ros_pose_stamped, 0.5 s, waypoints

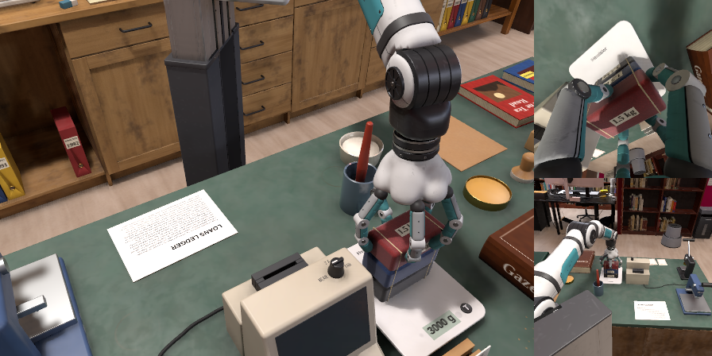R 467 -640 127, 12 -10 -99, 70 -70 16, 63, tips 0 -37 147, 61 -21 147, 23 33 146, -24 33 146, -58 -20 147. Camera 374 -1124 629, -19 73 -65, 97 24 -1
pose: {position: {x: 0.4670, y: -0.6399, z: 0.1273}, orientation: {x: 0.921, y: 0.382, z: 0.033, w: 0.071}}
gripper: {position: 0.0629}
thumb: {thumb_x: 0.0000, thumb_y: -0.0371, thumb_z: 0.1466}
index: {index_x: 0.0610, index_y: -0.0209, index_z: 0.1467}
middle: {middle_x: 0.0233, middle_y: 0.0329, middle_z: 0.1464}
ring: {ring_x: -0.0237, ring_y: 0.0333, ring_z: 0.1463}
little: {little_x: -0.0584, little_y: -0.0201, little_z: 0.1465}

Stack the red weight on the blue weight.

pose: {position: {x: 0.4664, y: -0.6392, z: 0.1286}, orientation: {x: 0.923, y: 0.379, z: 0.028, w: 0.069}}
gripper: {position: 0.0477}
thumb: {thumb_x: 0.0000, thumb_y: -0.0296, thumb_z: 0.1396}
index: {index_x: 0.0465, index_y: -0.0158, index_z: 0.1422}
middle: {middle_x: 0.0254, middle_y: 0.0218, middle_z: 0.1409}
ring: {ring_x: -0.0252, ring_y: 0.0223, ring_z: 0.1408}
little: {little_x: -0.0449, little_y: -0.0160, little_z: 0.1415}
